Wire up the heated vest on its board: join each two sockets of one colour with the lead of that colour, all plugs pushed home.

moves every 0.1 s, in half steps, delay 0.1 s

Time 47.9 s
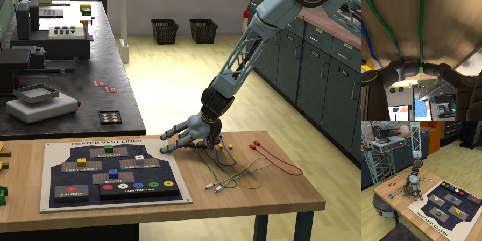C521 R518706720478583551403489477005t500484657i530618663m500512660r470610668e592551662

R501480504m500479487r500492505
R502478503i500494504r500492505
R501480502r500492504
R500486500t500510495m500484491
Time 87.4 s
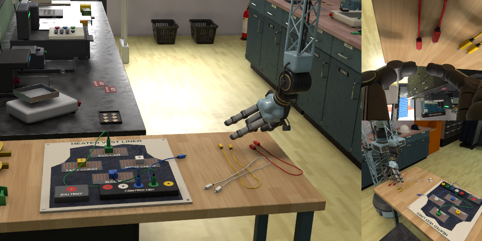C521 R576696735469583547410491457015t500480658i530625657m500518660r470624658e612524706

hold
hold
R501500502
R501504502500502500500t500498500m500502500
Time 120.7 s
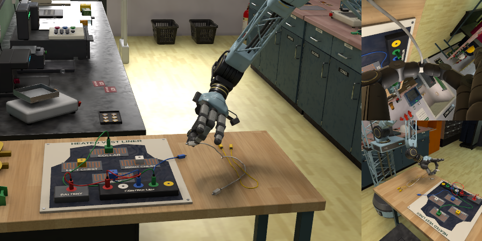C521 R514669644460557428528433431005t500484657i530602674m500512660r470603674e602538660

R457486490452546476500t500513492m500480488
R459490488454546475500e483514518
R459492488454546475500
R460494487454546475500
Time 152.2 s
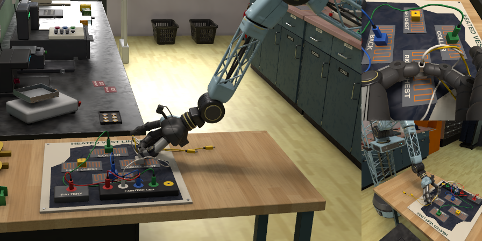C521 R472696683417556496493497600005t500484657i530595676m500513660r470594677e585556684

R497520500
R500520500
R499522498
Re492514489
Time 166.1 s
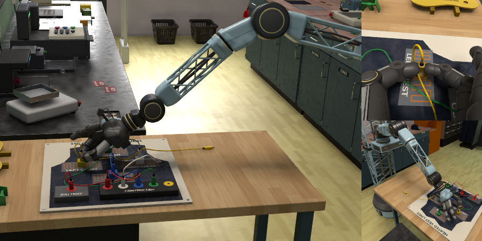C521 R425697674418556485481498598006t500484657i530602673m500513660r470603673e572588701

R506494501t500495501i500517488m500505500
R512484503i500511491m500505501r500514488
R524464505m500502501r500509491
R532444509500500497500t500499500i500503497r500507493
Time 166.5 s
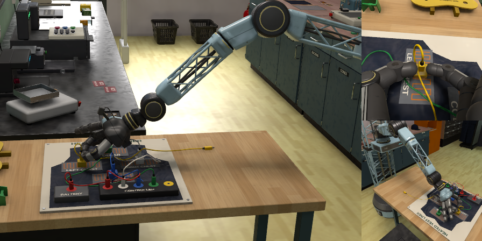C521 R427695675418556485481498598016t500480658i530623659m500519660r470624657e574583701

R542420513503500490500m500499500r500505496
R552406519504498485500
R562398523506498478500r500499501
R569400528508498474500t500501501r500495505
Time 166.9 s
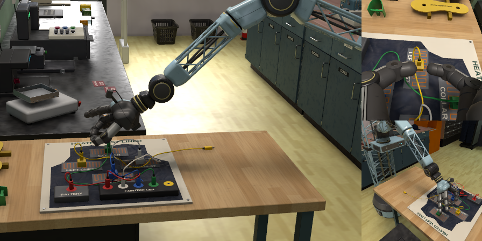C521 R437678678422561486480498598016t500479657i530625657m500518660r470630652e582561703

R578402531510498467500
R588408537513498460500e563404498
R594418542515498456500e559420498
R598430547515498454500r500501499
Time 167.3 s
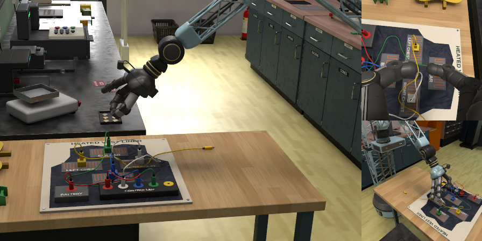C521 R454658686439579491479495598015t500480658i530625657m500518660r470624657e596540702

R602442549514498449500
R604452549516498448500
R607466549518498447500
R606478548516498445500
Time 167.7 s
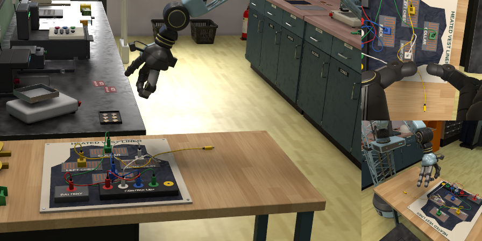C521 R477647697469595500475491596015t500480658i530625657m500518660r470624658e603531701

R607494549516498445500e493506498
R607506552518498444500e484514499
R606524551518498444500
R603540547516498445500
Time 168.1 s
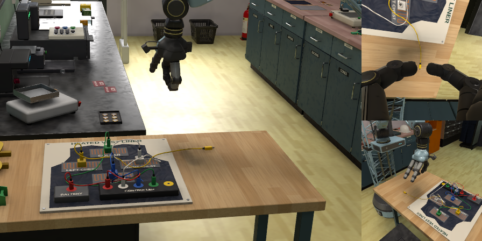C521 R501646708505599512470490595015t500480658i530625657m500518660r470624658e602532701

R596562545514498449500
R590580543515498454500
R576602535513498460500
R559618526512498469500e446574501
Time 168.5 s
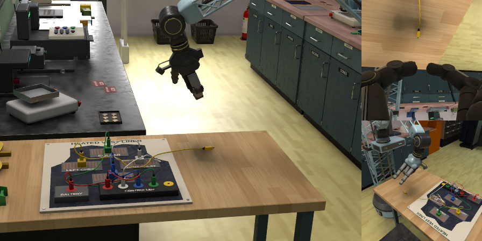C521 R521661718537590523466491594015t500480658i530625657m500518660r470624658e594542700

R540622520509500478500
R524618512503500488500
R511598504501500494500
R504578499
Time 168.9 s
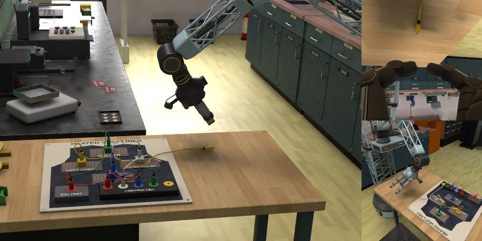C521 R529686722549583526465491593015t500480658i530625657m500518660r470624658e584558700

R502552499
R502532499
R500514500
hold
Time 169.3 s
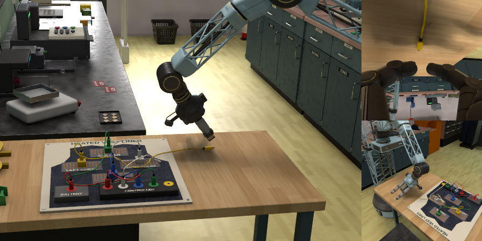C521 R529696721550583526465491593015t500480658i530625657m500518660r470624658e581562700

hold
hold
R501510502500502500500
R500522500500506500500
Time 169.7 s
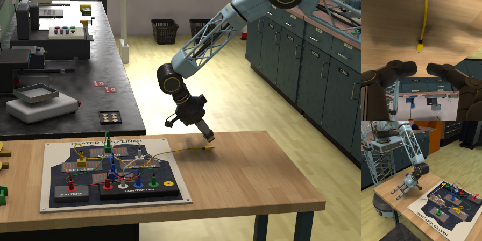C521 R529696721549583526465491593015t500480658i530625657m500518660r470624658e581563700

R498528501500508500500
R498526501500508500500e491522512
R501526502500508500500e491522512
R500526500500508500500e493520508
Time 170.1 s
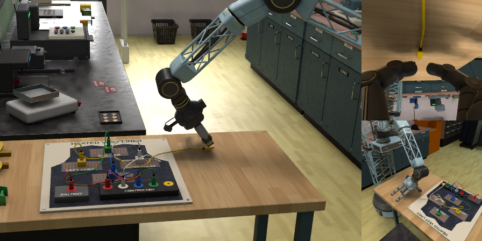C521 R529702722551583524470491595015t500480658i530625657m500518660r470624658e579568702

R500526500e492520503
R500526500e494518502
R500522500
R500516500
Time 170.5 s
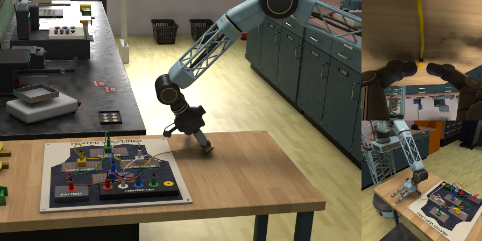C521 R529708722552583522473491596015t500480658i530625657m500518660r470624658e577572702

R500510500
Rt500499500
hold
hold
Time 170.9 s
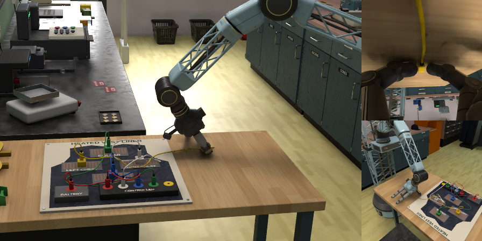C521 R529708721551583522473491596015t500481656i530625656m500518660r470624658e577572702

Rt500502501m500496500r500501499
Rt500503502m500495500
Rm500495500
Rt500503502m500495500
Rt500500499i500498502m500495497
Rt500505497i500494506m500488492r500498501
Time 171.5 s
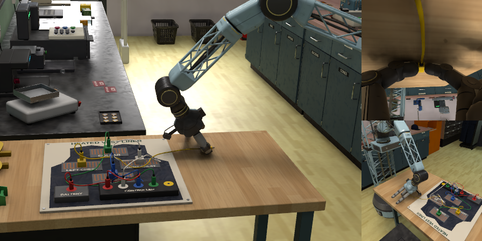C521 R529708721551583522473491596008t500483657i530625656m500514661r470623659e577572702

Rt500510494i500493506m500481487r500494505
Rt500511494i500493506m500481488r500492507
R501502502t500512494i500493506m500481489r500493505
R503498500i500493506r500495504
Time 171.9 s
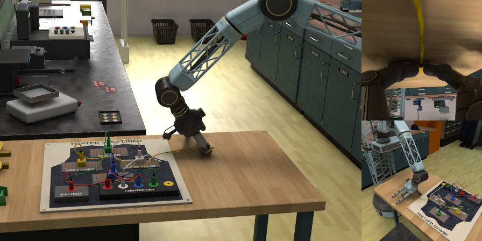C521 R529709721551583523473490596006t500483656i530624658m500512659r470614666e577572702

R503490500i500493506r500495503
R503484500i500492506r500494504
R501480502i500492506
R500478500t500508496i500492506m500485492r500494503
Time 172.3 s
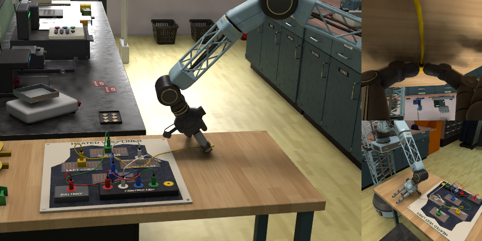C521 R529706722551583523473491596006t500484656i530616664m500512659r470607670e578570702

R500476500t500505498i500492505m500491496r500495503
R500476500t500504498i500492505m500492496
R500482500i500492505r500496502
Rt500505498i500492505r500498501
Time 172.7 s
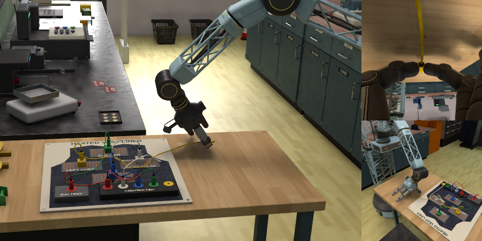C521 R529701722552583522473491596006t500483657i530607670m500513660r470602673e580567702

Ri500492504
Ri500496502r500499500
Ri500497501
R500494500i500497501
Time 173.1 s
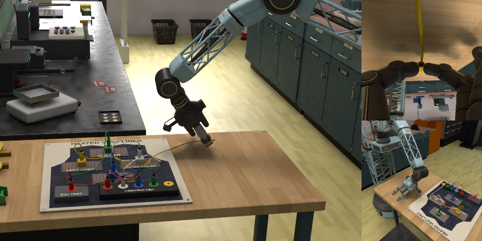C521 R529701722552583522473491596006t500483657i530599675m500513660r470599675e579567702

R500484500r500497501
R499468496500500503500i500497501
R496450488499500506500r500496501
R490438470495500516500e533434500
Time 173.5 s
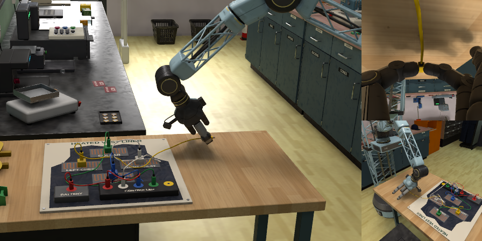C521 R529696721551583522473491596006t500483657i530595676m500513660r470596676e582562701

R481434444492498529500
R474440422487496540500t500506497m500491495
R468452404484496549500t500507496m500489494
R463464398482498553500t500509495m500486492
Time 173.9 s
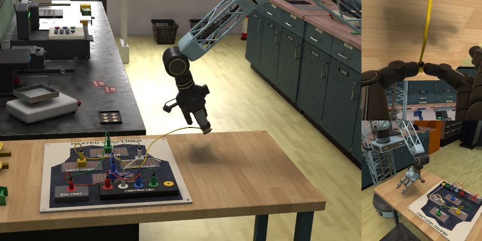C521 R524684708530594517473492596006t500483657i530595676m500513660r470594676e594542698

R465472396482498556500t500510494m500484491
R463482395482498556500t500511494m500483490
R465486396482496556500t500512493m500481488e546450485
R464492399481496554500e536464481
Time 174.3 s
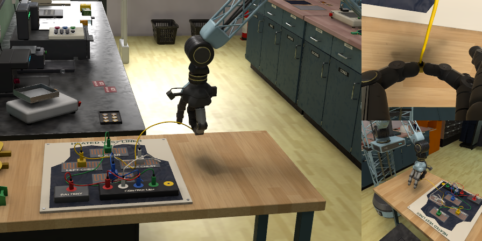C521 R515678685490599504474493596006t500484656i530595676m500512660r470594676e606529694

R466496405481496552500t500513493m500480488e524476465
R467500407483498550500e515488446
R467504407484498549500
R467508410484498549500
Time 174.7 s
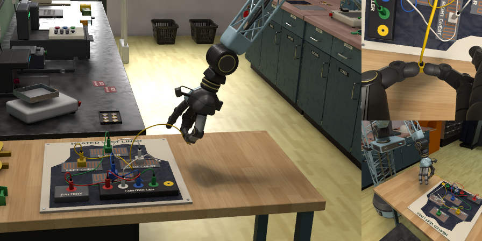C521 R507677664455589491474496596005t500484657i530595676m500513660r470594676e609526683

R467512412484498549500e484528422
R468516414486498548500e472542426
R471522429487498542500e465552434
R478528441491498534500e464556445
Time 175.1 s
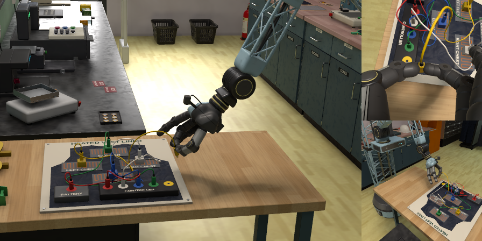C521 R500679645429568482473498596005t500484657i530595676m500513660r470594676e605533667

R485530464494498522500e468548464
R492526483497500512500e476534481
R498516494t500512493m500480489e484520492
Rt500509495i500498501m500485492r500499501e493510498
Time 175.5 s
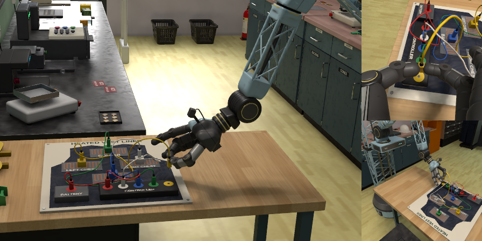C521 R497684638420556479473498596005t500484657i530595676m500513660r470594676e600540662

R500502500t500505497m500491496r500498501
Rr500499501
Ri500501500
R500506500t500506497r500501500
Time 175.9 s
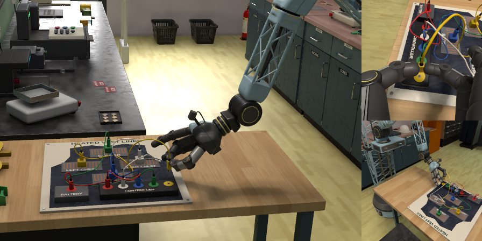C521 R497684638420556479473498596006t500484657i530593677m500513660r470593677e599540662

R500514500498500501500
R500524500
R500530500498500501500
R502528499
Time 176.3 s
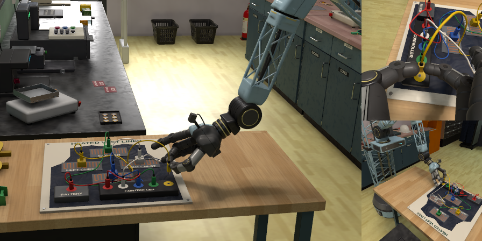C521 R497688638420556478473498596006t500484657i530595677m500513661r470594677e597544662

R502524499
R500520500
R500516500
R500510500
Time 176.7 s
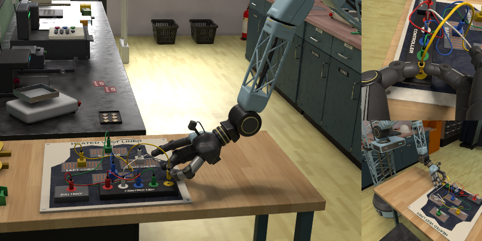C521 R497693638420555478473498596006t500484657i530595677m500513661r470594677e594548662

R500508500
R500508500
R500508500t500506498m500489494
R501506502t500507497m500487493
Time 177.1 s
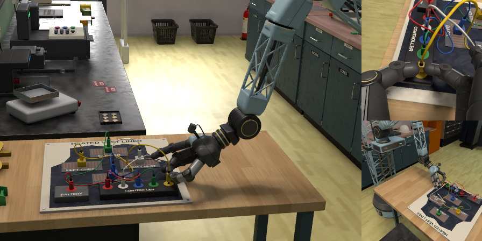C521 R497695638420555478473498596006t500484657i530595677m500513660r470594677e593549662

Rt500508497m500485492r500501500
Rt500509495m500483490
Rt500511495m500481489
Rt500512493m500479487
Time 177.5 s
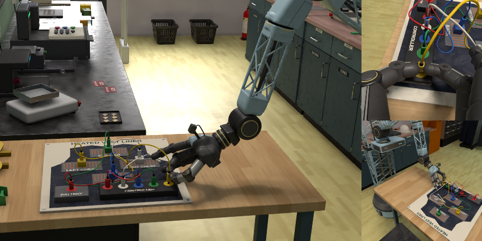C521 R498695638420555478473499596005t500484657i530595677m500512660r470595677e593549662

Rt500513493
R499506498e498506494
R499508498e496508495
R497512500e495510496
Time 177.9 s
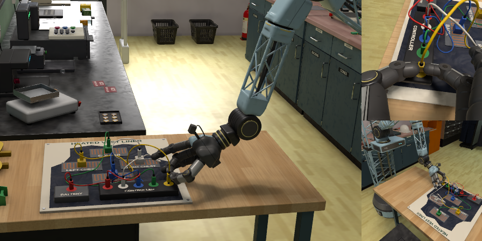C521 R497695638420555478473498596005t500484657i530595677m500513660r470595677e593549661

R497514500e494512495
R497518500e492514496
R497520500e490516497
R497520500e490516497
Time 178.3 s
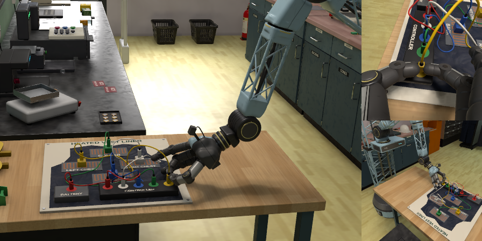C521 R497697638419555478473499596005t500484657i530595677m500513660r470595677e592551661

R497520500e490516497
Re492516499
R497520500
hold
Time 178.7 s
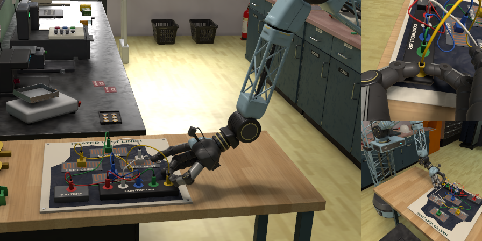C521 R497697638419555478473499596005t500484656i530595677m500513660r470595677e592551661

hold
R497510500t500511494i500501499m500479488r500501499
R499502498t500506497i500510494m500487493r500510494
R497500500t500497500i500523486m500501498r500517491
R499500498t500492502i500522486m500508501r500526483
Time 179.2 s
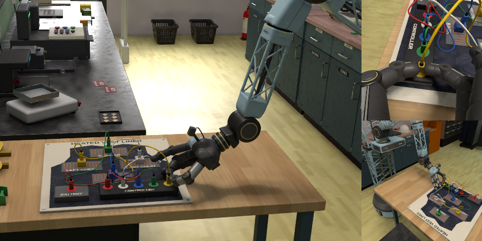C521 R497697638420555478473499596006t500484657i530599674m500513660r470600674e593550661

R503498500t500492502i500517489m500510501r500521485
R510492503t500492502i500511492m500509501
R522482506t500497500i500508494m500504500r500505496
R534472509500500497500r500503497
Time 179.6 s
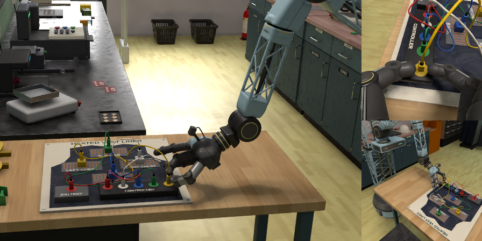C521 R498696638420555478473498596023t500476658i530622659m500522660r470623658e594548661

R547462512501500492500m500499500r500501499e536446508
R554452515504500485500e551430512
R558444514506500475500e566418518
R559440516509500468500
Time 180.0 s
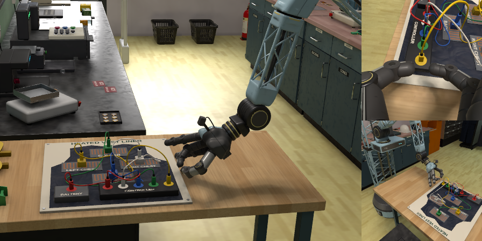C521 R509687641424562479473499596023t500476657i530625657m500522660r470625657e604534664

R558432517510500463500
R558428517511500462500
R552428516510500467500
R547434512506500475500
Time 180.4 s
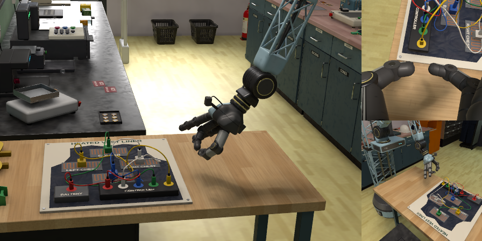C521 R522673645441580484473499596023t500476658i530625657m500522660r470625657e621518670

R537444510504500485500
R529456508
R521470504502498496500
R512482503
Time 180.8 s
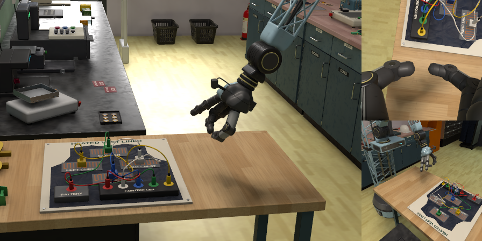C521 R530663647449585486473499596023t500476658i530625657m500522660r470625657e631510674

R504490502
hold
hold
hold
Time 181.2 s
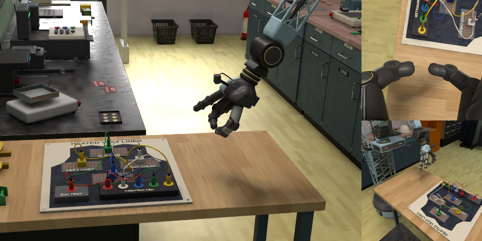C521 R531661647450585487472499596023t500476658i530625657m500522660r470625657e633510675

R501500502
hold
hold
hold
hold
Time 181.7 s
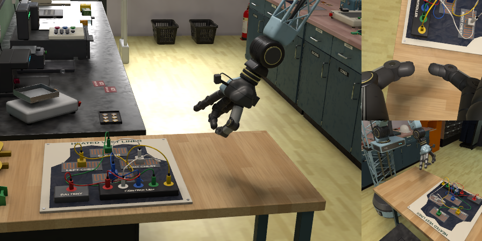C521 R531661647450585487472499596023t500476658i530625657m500522660r470625657e633510675

hold
hold
hold
hold
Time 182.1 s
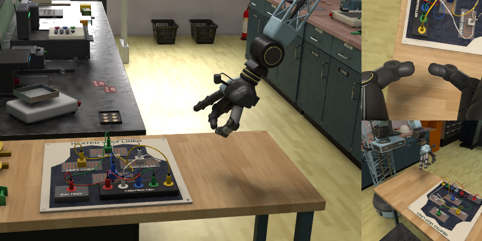C521 R531661647450585487472499596023t500476658i530625657m500522660r470625657e633510675

hold
hold
hold
hold
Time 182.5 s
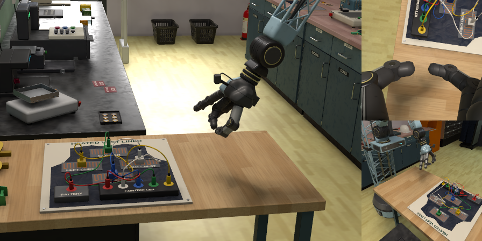C521 R531661647450585487472499596023t500476658i530625657m500522660r470625657e633510675

done
